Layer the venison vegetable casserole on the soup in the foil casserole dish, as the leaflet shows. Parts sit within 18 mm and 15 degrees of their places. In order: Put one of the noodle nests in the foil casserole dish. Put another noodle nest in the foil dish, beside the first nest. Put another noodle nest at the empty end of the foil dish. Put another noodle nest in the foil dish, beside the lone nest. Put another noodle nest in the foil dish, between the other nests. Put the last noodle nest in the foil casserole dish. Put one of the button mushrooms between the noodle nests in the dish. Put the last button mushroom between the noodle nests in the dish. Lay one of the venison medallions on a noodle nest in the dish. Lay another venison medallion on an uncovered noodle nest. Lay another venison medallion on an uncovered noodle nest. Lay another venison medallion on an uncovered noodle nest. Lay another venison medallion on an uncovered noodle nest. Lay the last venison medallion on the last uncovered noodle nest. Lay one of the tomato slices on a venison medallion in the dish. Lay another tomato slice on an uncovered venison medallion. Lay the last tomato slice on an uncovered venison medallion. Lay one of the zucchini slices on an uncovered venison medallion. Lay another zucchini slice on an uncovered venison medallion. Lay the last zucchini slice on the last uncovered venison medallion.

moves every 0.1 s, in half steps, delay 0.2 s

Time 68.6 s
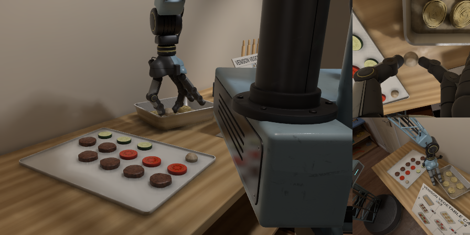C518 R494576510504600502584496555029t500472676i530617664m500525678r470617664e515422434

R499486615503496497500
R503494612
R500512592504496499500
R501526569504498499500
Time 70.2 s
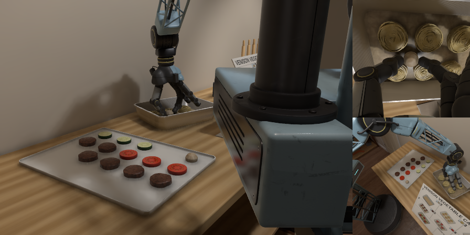C518 R494591548507600505581491558029t500472676i530617664m500525678r470617664e516454454

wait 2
Rt500502499m500497499
R502502500t500501500m500499500
Rt500499500m500501500
R500500500
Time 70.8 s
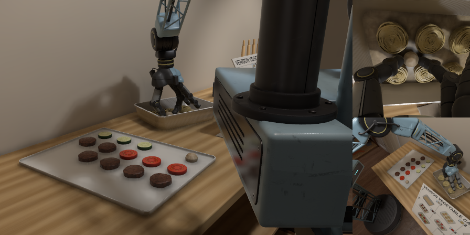C518 R494592548507600505581491558029t500472676i530617664m500525678r470617664e516455455

R500494500t500499500m500501500
R500488500t500498500m500501500
R502464500t500497500m500502500
R502442498500496500500t500499500i500504497r500504497
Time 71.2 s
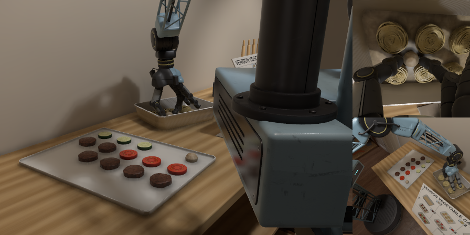C518 R494592548507600505581491558031t500472676i530617664m500526678r470617664e516455455

R502428483500484500500t500496500i500506495m500505500r500505495
R506436464498472500500t500495500m500505500r500506495
R512454444498464500500i500505495
R515472429498462500500
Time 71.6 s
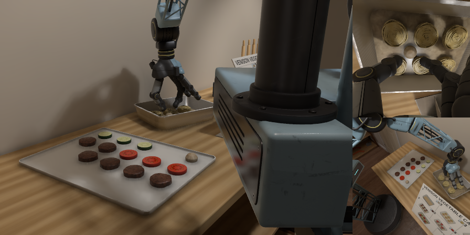C518 R494582547507600506578491561036t500469676i530619662m500529678r470619662e517447452

R515488421496462501500i500503497m500501500r500503497
R513496419496462501500i500503497r500502498
R515504421496462501500i500503497
R515506421496462501500i500503497r500504497
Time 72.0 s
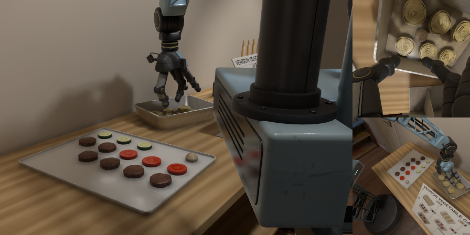C518 R497575534504600506560492580045t500465676i530620661m500532678r470623659e521431446

R517508420496462501500i500503497
R517508420496462501500i500506494r500502498
R515508421496462501500
R515508421498462500500
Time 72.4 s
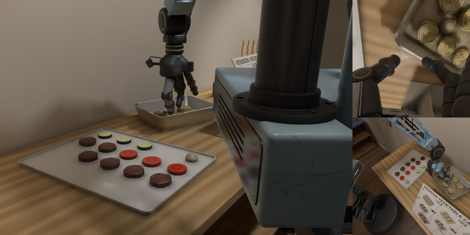C518 R500576518502600506536494593045t500465676i530618663m500533678r470624657e527422441

R515510421498462500500
R515508419496460501500
R515508421496462499500i500506495
R515508423496462499500i500503497
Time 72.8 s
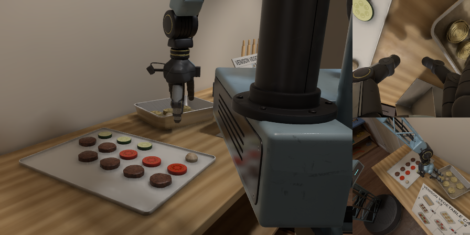C518 R503578501500600505509495599045t500465676i530619662m500533678r470625657e532414437

R515510419496462499500i500505496
R515508421496462499500
R515508421498462498500
R515510421498462498500
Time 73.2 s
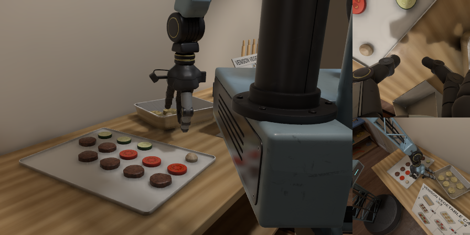C518 R506580485500600503481497598045t500465676i530622659m500533678r470625657e535410434

R515512421498462498500
R515514423496462499500
R511522432496464499500
R510526444498470498500
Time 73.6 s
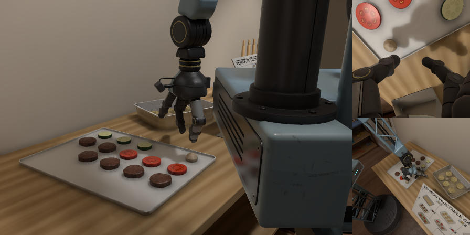C518 R509582469500600502455498589045t500465676i530624657m500533678r470625657e536406431

R505520466498482500500
hold
hold
hold
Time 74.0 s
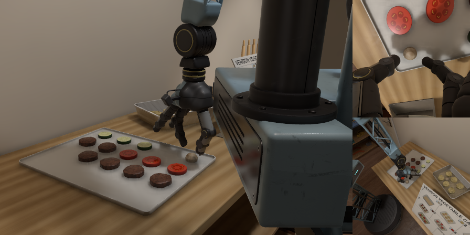C518 R511586457500600500437500578045t500465676i530624657m500533678r470625657e535407431

R502520500500506500500
R502538502500512500500
R502542502
R500528502
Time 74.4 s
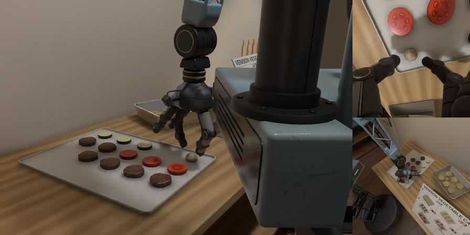C518 R511587457500600500438500578045t500465676i530624657m500533678r470625657e535408432

R502512498
hold
hold
R500502500
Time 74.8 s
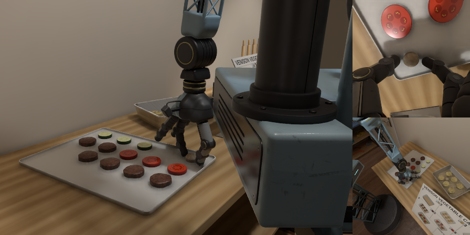C518 R511593457500600500441500581045t500465676i530624657m500533678r470625657e531412435

Rt500501500m500499500
Rt500505500m500495500
Rt500508500m500492500
Rt500511500m500489500
Rt500501500m500499500
Rt500503500i500497502m500496499r500496504
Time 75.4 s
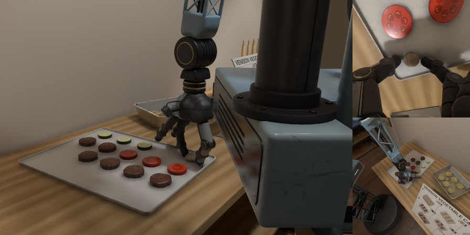C518 R511593457500600500441500581038t500468676i530624657m500529678r470625657e531412435

Rt500502499i500495504r500493506
Rt500503499i500493506m500495499r500493506
Ri500493505
Ri500492506r500496503
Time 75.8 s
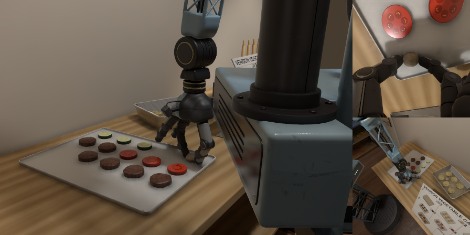C518 R511593457500600500441500581031t500471676i530622659m500525678r470623658e531412435

Rm500497499r500496503
Ri500496503
R500500500r500497502
R500496500
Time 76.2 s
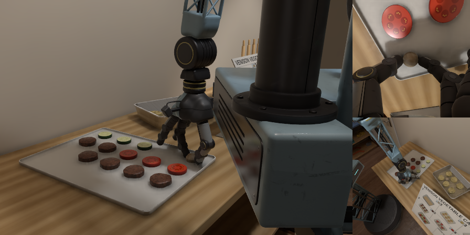C518 R511593457500600500441500581030t500471675i530613666m500524678r470616664e531412435

R500492500r500497502
R498482502
R499466515500490500500
R499452531502480500500
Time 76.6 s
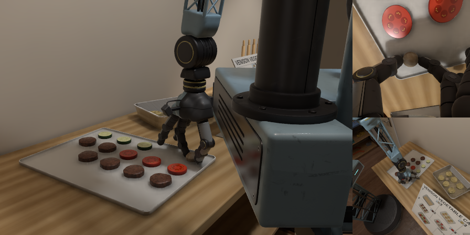C518 R511593457500600500441500581030t500471675i530611668m500524678r470612667e532412435

R500452555502470502500
R500464572500464502500
R499476586500462502500
R500484590500462502500
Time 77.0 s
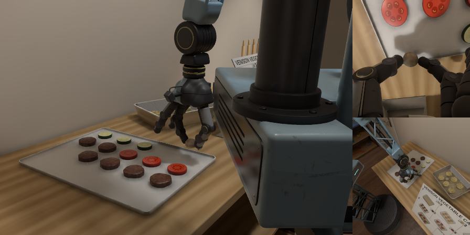C518 R511584465499600501429499571030t500471675i530611668m500524678r470611667e538407433

R498488591502462502500
R498490591502462502500
R498492591500462502500e557536545
R498492591501462504500e559540544
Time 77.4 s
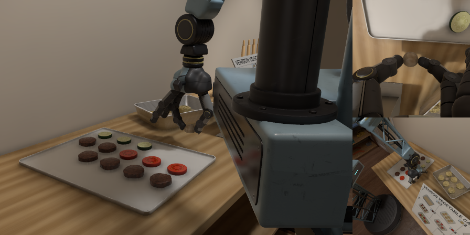C518 R510581483498600501413498548030t500471675i530611668m500524678r470611667e550410440

R500492590501462504500e552542542
R498492591503462503500e546544539
R496492591502464502500e541548538
R498494591502464502500e539552536
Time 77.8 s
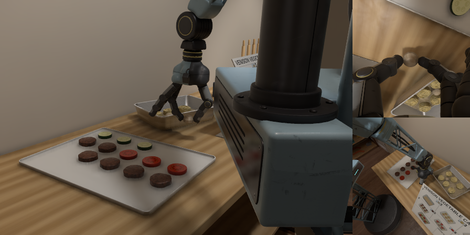C518 R510579502496600500403496523030t500471675i530611668m500524678r470611667e562418449

R498494591500462502500e535556537
R498492591501462504500e531556536
R498492591501462504500
R497492589501462504500
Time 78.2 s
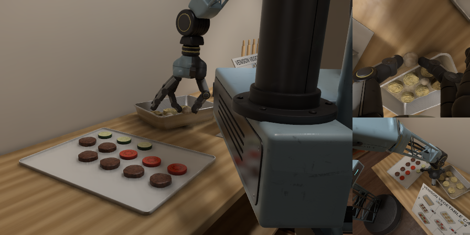C518 R509577520495600499400495496030t500471675i530611668m500524678r470611667e570429457

R497492589500462502500
R498494591500462502500
R496494591500462502500
R495498589500464502500
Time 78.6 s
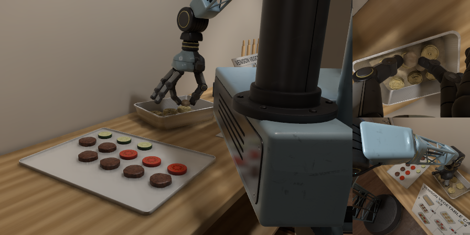C518 R508575539493600497405493469030t500471675i530611668m500524678r470611667e574442464

R498504580502466502500
R496510566502472502500
R501510539502484500500
R499504515502494500500
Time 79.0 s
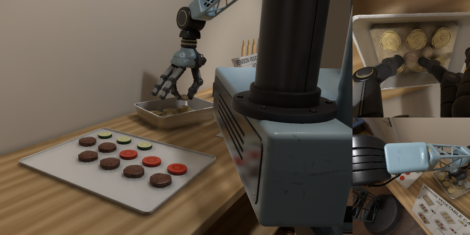C518 R508575554493600495415491448030t500471675i530611668m500524678r470611667e571458470

hold
hold
hold
hold
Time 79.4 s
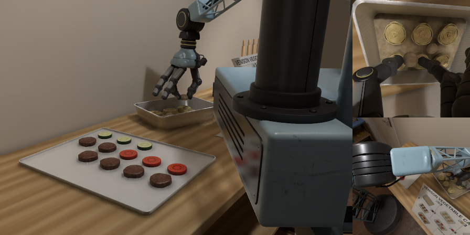C518 R508576559493600495419491442030t500471675i530611668m500524678r470611667e569464472

R500526502
R501552504
R500568502
R500560502
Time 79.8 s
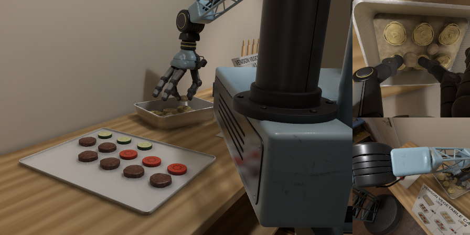C518 R508579560493600495419492442030t500471675i530611668m500524678r470611667e568464472

R502542500
R500528500
R500512500
R500504498
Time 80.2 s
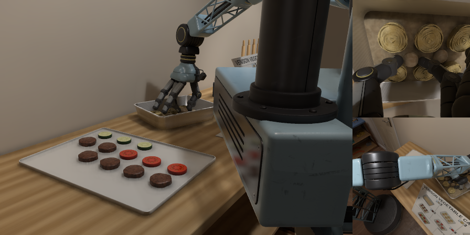C518 R508590560493600495419491442030t500471675i530611668m500524678r470611667e567473473

hold
hold
R500502500m500498500
Rt500501500m500499500
Rt500499500m500501500
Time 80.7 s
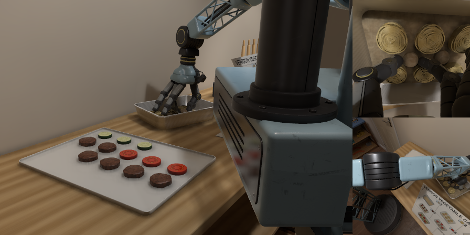C518 R508592560493600495419492442030t500471675i530611668m500524678r470611667e567473473

hold
R500496500t500498500m500501500
R500488498m500501500
R496464493t500498500m500502500e512478497
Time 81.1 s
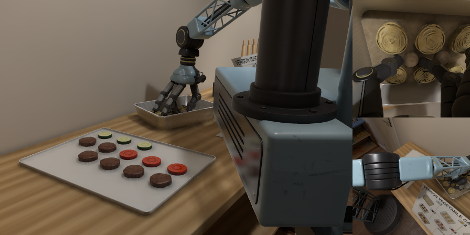C518 R508592560493600495419492442032t500471676i530611668m500525678r470611667e567474473

R490442484i500504497m500503500r500504497e510454492
R475434461500502500500t500495500i500509494m500506500r500508494e507430484
R454444432500504498500t500492500i500510492m500509500r500510492e497418478
R439464413500506498500t500489500i500508493m500511500r500508493e491424477
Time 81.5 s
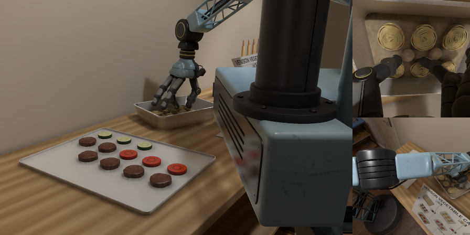C518 R507586559493600495419492442035t500469676i530611667m500527678r470612667e568469473

R434478408502504498500t500488500i500505496m500511500r500506495
R436490406500504498500t500492500m500508500
R435494404500504498500i500503497
R435496404500504500500i500505496
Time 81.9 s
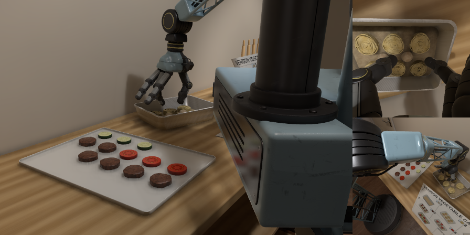C518 R494577540495600497417494445060t500457676i530620662m500540678r470623658e566453468

R435494404500504500500
R435494404500504498500i500503497
R433496404500504498500i500504496
R433496404500504498500e455468475
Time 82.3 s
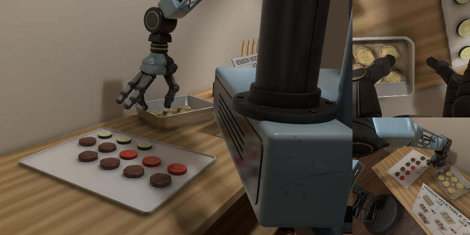C518 R483576523495600498415494447065t500455676i530622660m500543678r470624657e559441463

R434494406500504498500i500503497
R436494406500504498500i500503497
R433494404500504498500
R435498404500504498500i500503497
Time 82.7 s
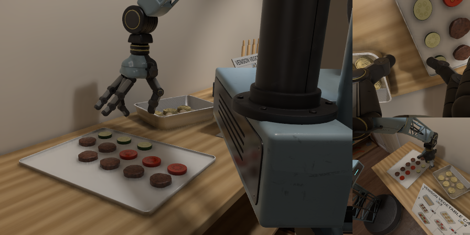C518 R468575502497600499413496450065t500455676i530620661m500543678r470624657e549434457

R436502406500504500500
R439522411500504500500i500503497
R448542422500504498500i500503497
R467560452i500503497
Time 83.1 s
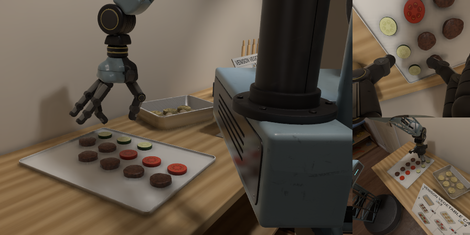C518 R456575484498600499412497452065t500455676i530619662m500543678r470624657e537428450

R487564480i500503497
R502544498
R502516500i500505496
Ri500506495
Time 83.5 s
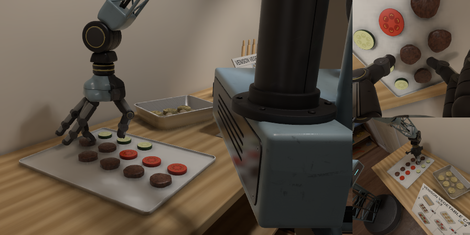C518 R449586473499600499411499454065t500455676i530616664m500543678r470624657e526433449

Ri500505496
R500502502t500502500i500507494m500498500
R499514504t500505500m500495500
R499526506t500508500m500491500
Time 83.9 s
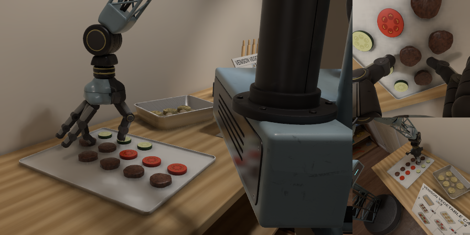C518 R449588473498600499411498454065t500455676i530619662m500543678r470624657e525434449

R501528504t500511500m500489500
R500520502t500504500m500498500
R502510500t500504500i500498502m500495499r500497503
Ri500495504m500495499r500493506
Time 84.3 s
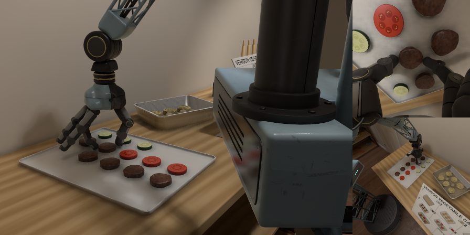C518 R449593474498600499411498454048t500463676i530625657m500534678r470624657e524437450

Ri500493506m500493499r500493506
Rt500503499i500494505r500495504
R500500500i500493505r500495504
R500496500i500495503m500495499r500495503
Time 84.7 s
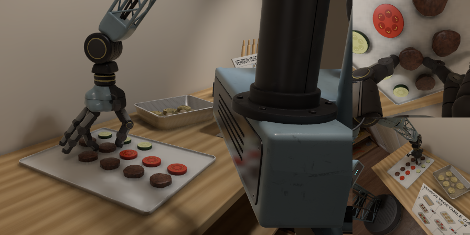C518 R449593474498600499411498454048t500463676i530619662m500534678r470618663e524438451

R500486500i500496503r500496503
R503462503500498500500i500495503r500497502
R509438512500496500500i500495503r500496503
R528430541500490500500e557470508
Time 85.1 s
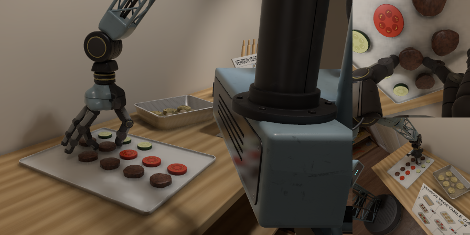C518 R449592474498600499411498454047t500463676i530613666m500533678r470613666e524437450

R544438568500482502500
R558460592498480502500
R561478599498480500500
R562490601498480500500
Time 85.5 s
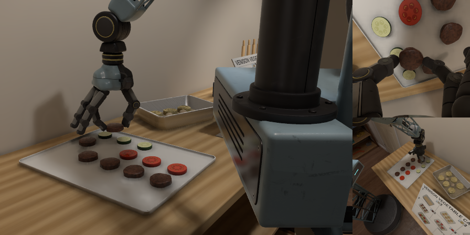C518 R455579484498600499416498446047t500463676i530608669m500533678r470609669e534432451

R562496603500480500500
R564496602500480500500
R564496601500480500500
R562496601500480502500
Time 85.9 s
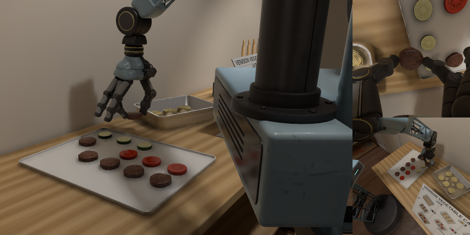C518 R467576505498600498425497434047t500463676i530608669m500533678r470609669e547436458

R564496601500480502500
R564496602500480500500
R564496601500480500500e537554527
R562496601500480500500e532556524
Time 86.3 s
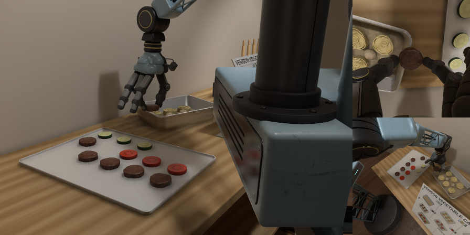C518 R480576525497600496435495424047t500463676i530608669m500533678r470609669e558445464

R564496600500480500500e523558521
R562496601500480500500e512560518
R562498601500482500500e506568517
R559498599502482500500
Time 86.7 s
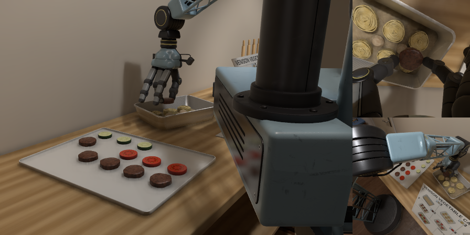C518 R493575546497600495447494415047t500463676i530608669m500533678r470609669e564457469

R558498596502482500500
R550506585502482500500
R542514570502486500500
R526514541502492500500
